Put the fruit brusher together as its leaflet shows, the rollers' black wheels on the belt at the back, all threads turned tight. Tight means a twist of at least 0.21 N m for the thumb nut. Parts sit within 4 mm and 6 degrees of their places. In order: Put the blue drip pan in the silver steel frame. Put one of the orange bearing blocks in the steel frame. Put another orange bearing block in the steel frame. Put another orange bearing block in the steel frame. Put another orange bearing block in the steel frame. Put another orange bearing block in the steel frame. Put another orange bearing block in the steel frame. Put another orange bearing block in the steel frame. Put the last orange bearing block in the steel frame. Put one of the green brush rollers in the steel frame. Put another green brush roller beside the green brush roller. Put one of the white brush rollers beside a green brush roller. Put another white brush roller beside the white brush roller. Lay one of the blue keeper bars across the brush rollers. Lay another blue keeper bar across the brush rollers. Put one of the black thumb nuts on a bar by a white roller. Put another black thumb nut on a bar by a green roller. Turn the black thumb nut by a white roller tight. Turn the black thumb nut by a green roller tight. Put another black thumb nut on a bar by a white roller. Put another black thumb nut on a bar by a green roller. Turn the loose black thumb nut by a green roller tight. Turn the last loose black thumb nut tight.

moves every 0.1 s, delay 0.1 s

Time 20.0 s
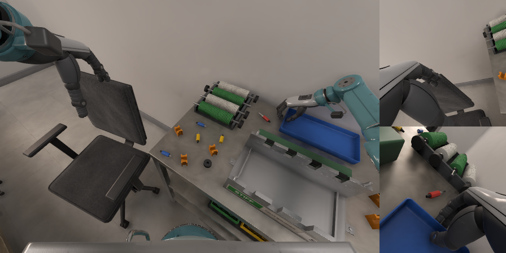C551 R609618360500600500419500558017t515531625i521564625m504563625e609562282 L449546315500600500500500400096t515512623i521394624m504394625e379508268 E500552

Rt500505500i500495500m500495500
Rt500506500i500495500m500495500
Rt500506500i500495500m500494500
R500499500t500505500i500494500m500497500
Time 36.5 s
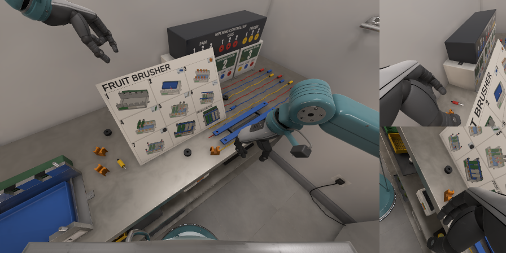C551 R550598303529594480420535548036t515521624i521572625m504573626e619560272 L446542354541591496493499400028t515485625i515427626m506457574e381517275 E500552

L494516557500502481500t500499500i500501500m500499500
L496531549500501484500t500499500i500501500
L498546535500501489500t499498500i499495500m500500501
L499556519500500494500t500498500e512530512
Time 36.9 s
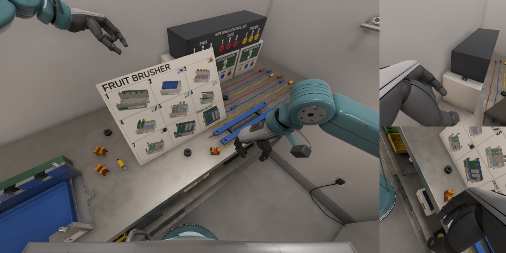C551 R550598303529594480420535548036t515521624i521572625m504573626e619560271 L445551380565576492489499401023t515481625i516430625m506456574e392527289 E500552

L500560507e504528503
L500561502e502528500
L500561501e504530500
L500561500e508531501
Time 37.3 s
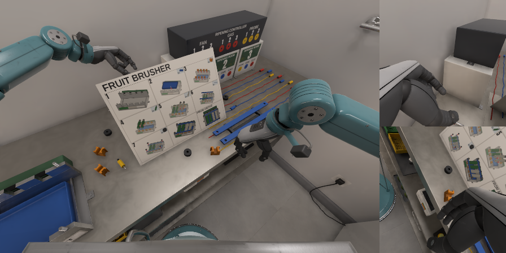C551 R550598303529594480420535548036t515521624i521572625m504573626e619559272 L445577383568573492489500401022t515479624i515427625m506457575e396539292 E500552

L501559500e512530502
L500558499e516530503
L500549500500500500500e517526503
L500536500e515519503
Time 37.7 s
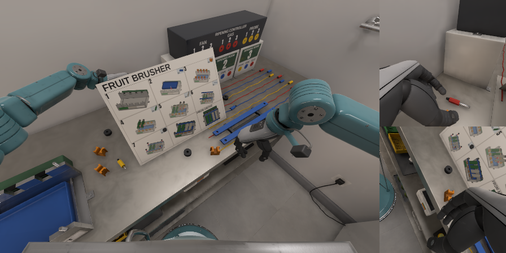C551 R550598303529594480420535548036t515521624i521572625m504573626e619560271 L445599383568573492489500401022t515479624i515427625m506457575e401553293 E500552

L501521500e510510502
hold
hold
hold
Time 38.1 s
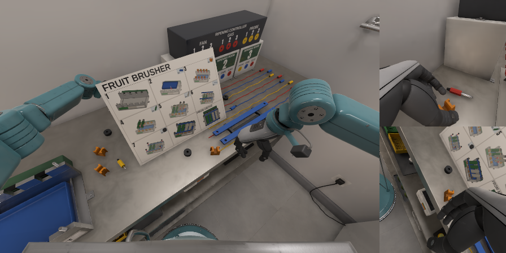C551 R550598303529594480420535548036t515521624i521572625m504573626e619560271 L445609383568573492489500401022t515479624i515427625m506457575e406558294 E500552

L499500500
hold
L500507502
L501516505500499500500
L501522504
L501522502t500499500
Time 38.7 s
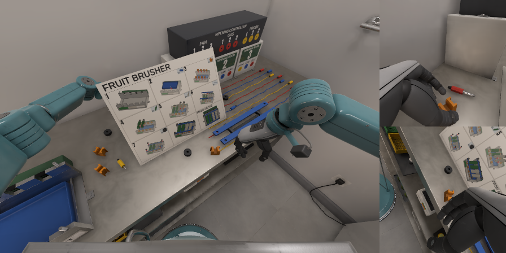C551 R550598303529594480420535548036t515521624i521572625m504573626e619560271 L445613384568573493490500401022t515479624i515427625m506457575e409559295 E500552

L500516500t500495500i500503501
Lt500495500
L500501500t500495500i500504500
Lt500496500i500507500
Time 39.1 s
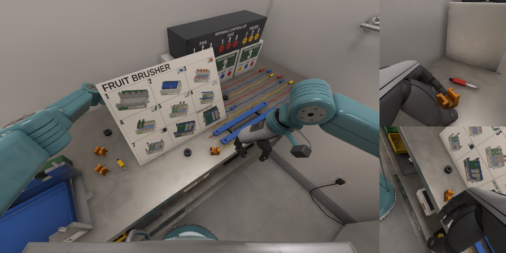C551 R550598303529594480420535548036t515521624i521572625m504573626e619560271 L445619384568573493490500401018t515475624i515429626m506457575e417562297 E500552

Lt500496500
Lt500496500i500506500
Lt500496500i501507500
Lt500499499i500504499
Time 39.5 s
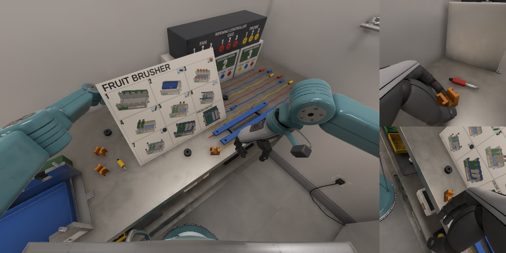C551 R550598303529594480420535548036t515521624i521572625m504573626e619560271 L445619384568573493490500401010t515471625i515435626m506457575e417562297 E500552

Lt500492498i501510497m500500498
Lt501485495i502515494m500500497
Lt502481494i503517494m500500497
L500499500m500500497
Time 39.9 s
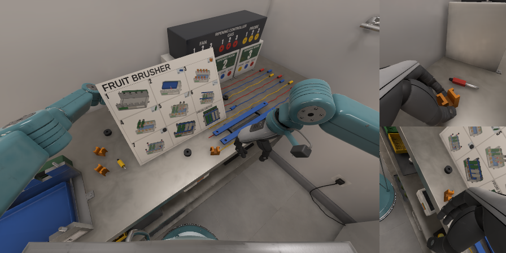C551 R550598303529594480420535548036t515521624i521572625m504573626e619560271 L445619384568573493490500401008t515471624i515438625m506456573e417562297 E500552

L500489500t502481494i503517494m500500497
L500475500m500500497
L499458500m500500497
L500445500
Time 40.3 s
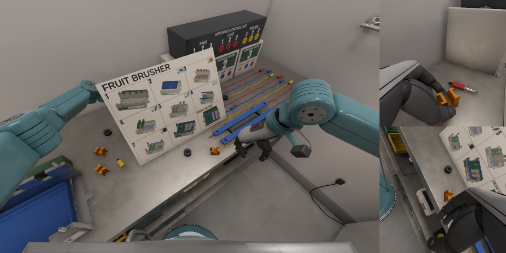C551 R550598303529594480420535548036t515521624i521572625m504573626e619560271 L445614384568573493490500400007t515470624i516438625m506456569e411560295 E500552

L499438498m500500497e470466493
L498436496e474463493
L491443485500498499500m500500497
L483453470500496499500
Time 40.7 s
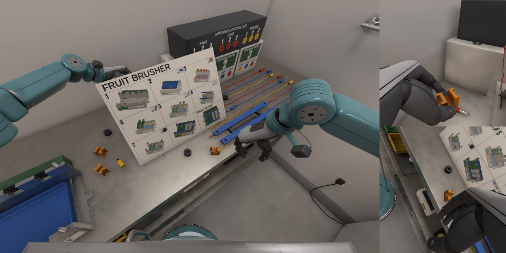C551 R550598303529594480420535548036t515521624i521572625m504573626e619560271 L444589384567573493490500400007t515469624i516438625m506456566e398546292 E500552

L475471456500495500500
L472490447500495500500t503482494m500499498
L470504444499495499500
L470508443499494499500
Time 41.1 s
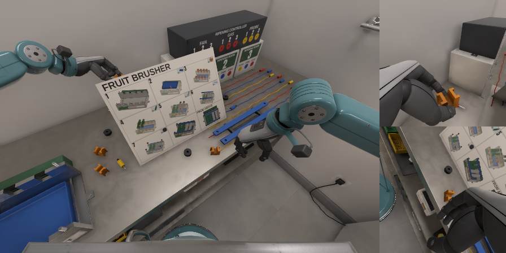C551 R550598303529594480420535548036t515521624i521572625m504573626e619560271 L435575367568574499498501400007t515469624i516438625m506456564e379538274 E500552

L469510443500494500500
L469510443500494500500
L469510444499494500500
L469510444499494500500
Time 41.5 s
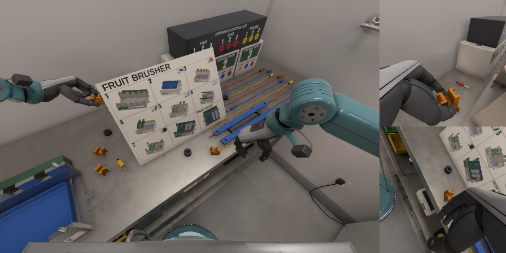C551 R550598303529594480420535548036t515521624i521572625m504573626e619560271 L421579343568573506508501400008t515469624i516438625m506455563e367536247 E500552

Re500499500 L469510444499495500500e499489437
L469509443500495500500
L469509444500494499500
L469510444499494500500
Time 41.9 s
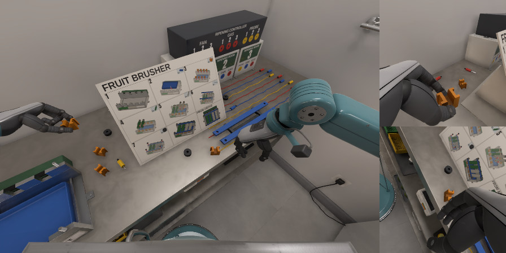C551 R550598303529594480420535548036t515521624i521572625m504573626e619559271 L407583318567573512517501402008t515469624i516438625m506455563e366531220 E500552

L470512446499494500500
L471514448500495500500
L478519462500496500500
L488524480
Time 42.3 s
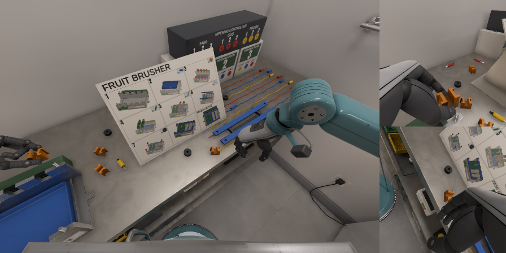C551 R550598303529594480420535548036t515521624i521572625m504573626e619559271 L394588295566573518527500404008t515469624i516438625m506455563e375532195 E500552

L496520493
L499509498499500500500
hold
hold
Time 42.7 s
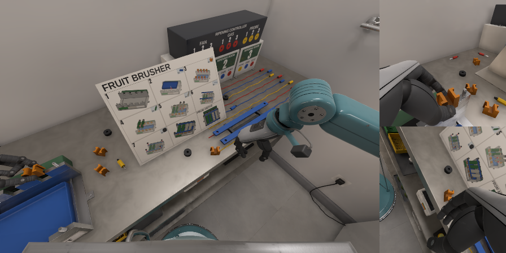C551 R550598303529594480420535548036t515521624i521572625m504573626e619559271 L391595290566573519528500404008t515469624i516438625m506455563e377536191 E500552

Lt504482495
L500500501500499500500
L500500500500497500500
L500500499500495500500
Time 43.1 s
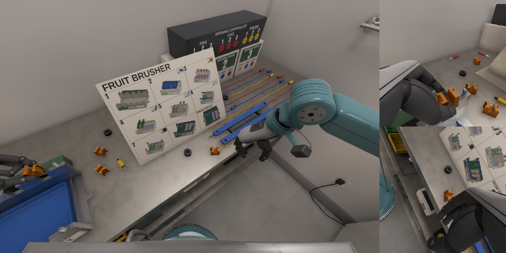C551 R550598303529594480420535548036t515521624i521572625m504573626e619559271 L391595290565573520529500404008t516469624i516438625m506455563e377535191 E500552

L499500499499494501500
L500500500499494500500
L500501500499494500500
L500501499500495500500
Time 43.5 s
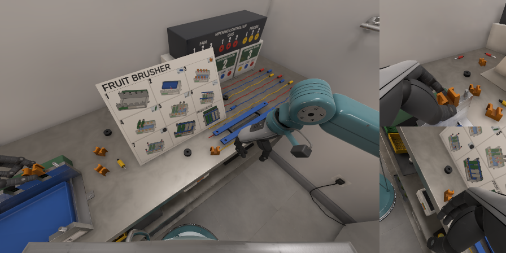C551 R550598303529594480420535548036t515521624i521572625m504573626e619559271 L391595290563574524537499407008t517469624i516438625m506455563e377532190 E500552

L500500499500495500500
L500502500
L500504500
L500506500
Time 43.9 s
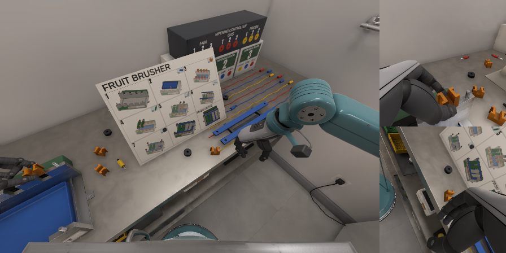C551 R550598303529594480420535548036t515521624i521572625m504573626e619559272 L391596290562574528543499410008t517469624i516438625m506455563e378530190 E500552

L500506500
L500505500
L500505500
L500506500
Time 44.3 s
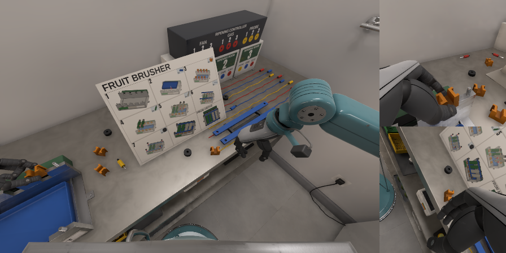C551 R550598303529594480420535548036t515521624i521572625m504573626e619559272 L391598290562574528543499410008t517469624i516438625m506455563e377531190 E500552

L500506500
L500506500
L500506500
L500506500
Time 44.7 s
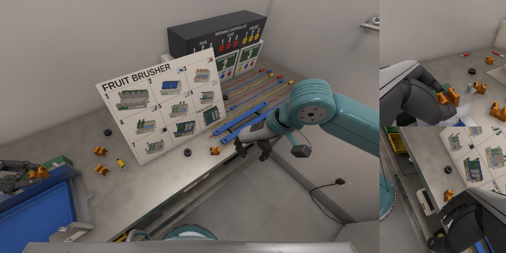C551 R550598303529594480420535548036t515521624i521572625m504573626e619559272 L391600290562574528543499410008t517469624i516438625m506455563e377533191 E500552

L500506500
L500506500
L500505500
L500504500t501482494
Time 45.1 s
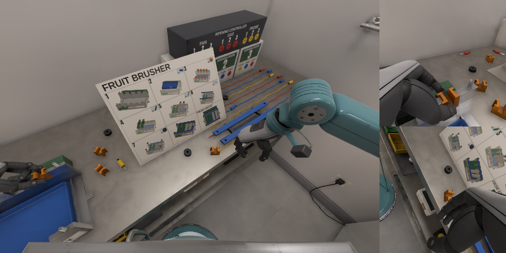C551 R550598303529594480420535548036t515521624i521572625m504573626e619559271 L391603290562574528543499410008t517469624i516438625m506455563e377535191 E500552

hold
L500500500
hold
hold
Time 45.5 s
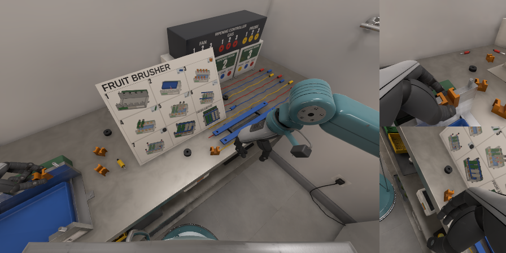C551 R550598303529594480420535548036t515521624i521572625m504573626e619559271 L391604290561574528543499410008t516469624i516438625m507455562e376535191 E500552

hold
hold
hold
L500492500500499500500
L500485500
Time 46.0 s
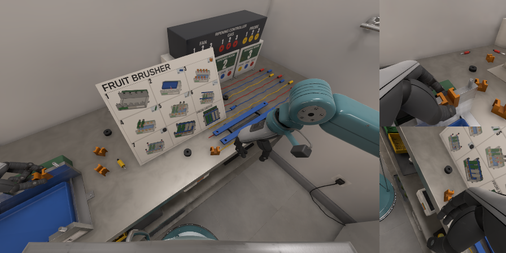C551 R550598303529594480420535548036t515521624i521572625m504573626e619559271 L391604290561574528543499410008t516469624i516438625m506455562e377535191 E500552

L500481500
L500483500500500500500
L500489500
hold
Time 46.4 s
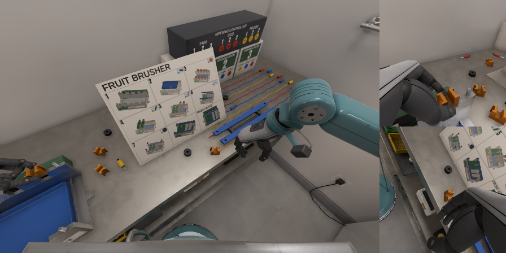C551 R550598303529594480420535548036t515521624i521572625m504573626e619559271 L391597290561574528544499410008t515469624i516438625m506455562e378529190 E500552

hold
Lt503482494
hold
L500501500500501500500
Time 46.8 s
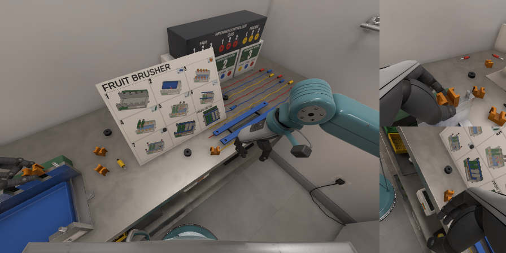C551 R550598303529594480420535548036t515521624i521572625m504573626e619559271 L391596290561574528543499410008t516469624i516438625m506455562e378529190 E500552

L500501500500502500500
L500503500
L501505500
L501506500
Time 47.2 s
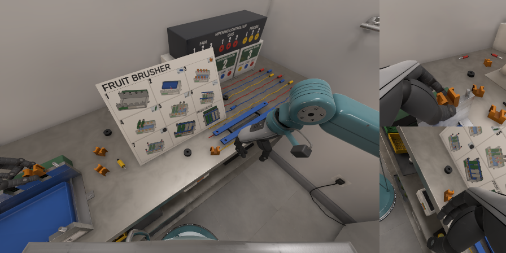C551 R550598303529594480420535548036t515521624i521572625m504573626e619559271 L391597289562574527542499409008t516469624i516438625m506455562e378530190 E500552

L500506500
L500505500
L500505500
L500506500
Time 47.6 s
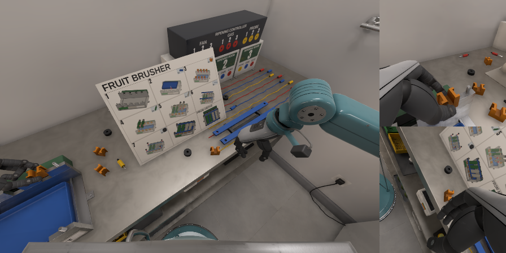C551 R550598303529594480420535548036t515521624i521572625m504573626e619559271 L391599289562574527542499409008t516469624i516438625m506455562e377532190 E500552

L500506500
L500506500499500501500
L500505500
L500505500500500500500
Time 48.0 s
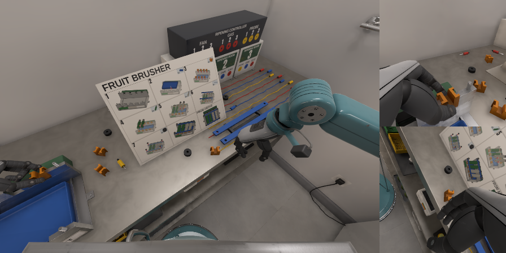C551 R550598303529594480420535548036t515521624i521572625m504573626e619559271 L391602290561575527542498409008t516469624i516438625m506455562e377533191 E500552

L500506500
L500506500
L500505500
hold
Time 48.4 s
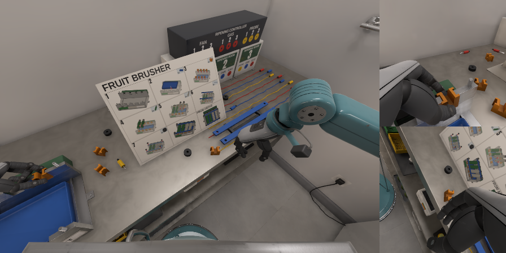C551 R550598303529594480420535548036t515521624i521572625m504573626e619559271 L391604290561574527542499409008t516469624i516438625m506455562e377534192 E500552

L500500500
hold
hold
hold
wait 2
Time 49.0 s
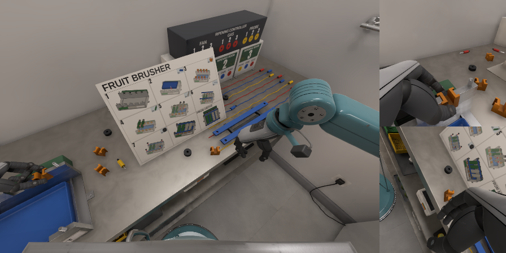C551 R550598303529594480420535548036t515521624i521572625m504573626e619559271 L391604290561574527542498409008t516469624i516438625m506455562e376534192 E500552

L500492499
L500484499
L500481500
L500483500
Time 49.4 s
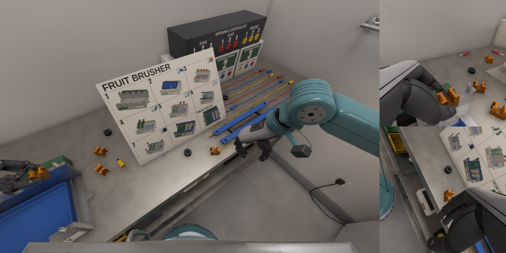C551 R550598303529594480420535548036t515521624i521572625m504573626e619559271 L391599289561574527542498409008t516469624i516438625m506455562e377532191 E500552

L500490500
L501496500
hold
hold
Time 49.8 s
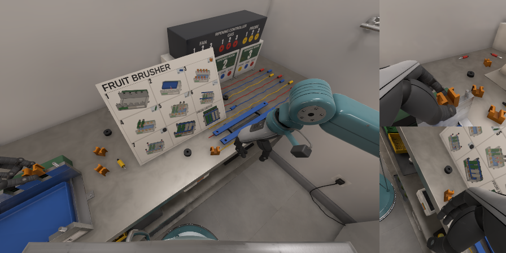C551 R550598303529594480420535548036t515521624i521572625m504573626e619559271 L391596289561574527542498409008t516469624i516438625m506455562e378529190 E500552

hold
L499501500501501500500
L499502501502502500500
L499503501
L500505500
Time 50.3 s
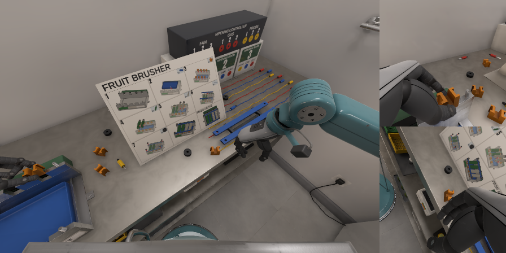C551 R550598303529594480420535548036t515521624i521572625m504573626e619559271 L391596290562574527540500408008t516469624i516438625m506455562e378531189 E500552

L500506500
L500506500
L500505500
L500505500
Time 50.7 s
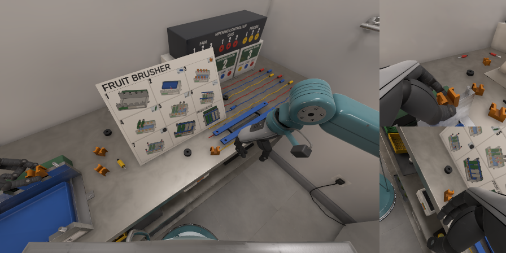C551 R550598303529594480420535548036t515521624i521572625m504573626e619559271 L391599290562574527540500408008t516469624i516438625m506455562e378533190 E500552

L500506500
L500506500
L500505500
L500505500
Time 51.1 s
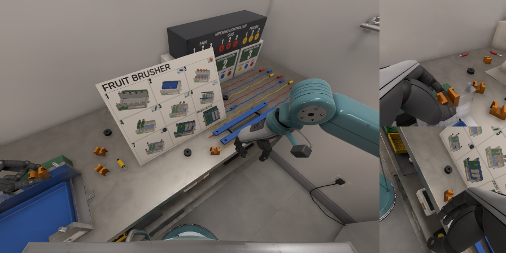C551 R550598303529594480420535548036t515521624i521572625m504573626e619559271 L391601290562574527540500408008t516469624i516438625m506455562e377535190 E500552

L500506500
L500506500
L500506500
L500505500
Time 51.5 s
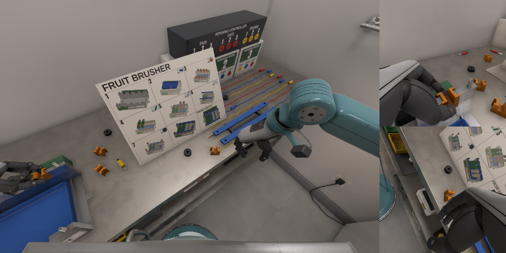C551 R550598303529594480420535548036t515521624i521572625m504573626e619559271 L391603290562574527540500408008t516469624i516438625m506455562e377536190 E500552

hold
L500500500
hold
hold
